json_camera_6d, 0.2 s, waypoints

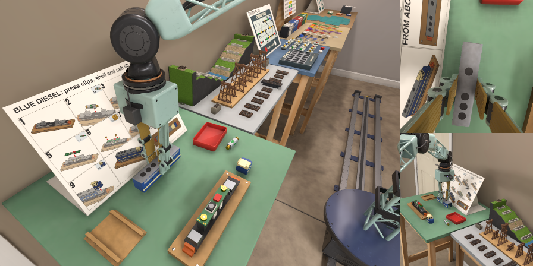R -119 83 616, 0 79 61, 84 33 -42, 34. Camera 505, 1 -78 -62
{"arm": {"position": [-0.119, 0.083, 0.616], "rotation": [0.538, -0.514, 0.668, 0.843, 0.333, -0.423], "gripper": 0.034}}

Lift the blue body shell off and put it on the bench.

{"arm": {"position": [-0.121, 0.086, 0.620], "rotation": [0.538, -0.512, 0.670, 0.843, 0.345, -0.412], "gripper": 0.026}}
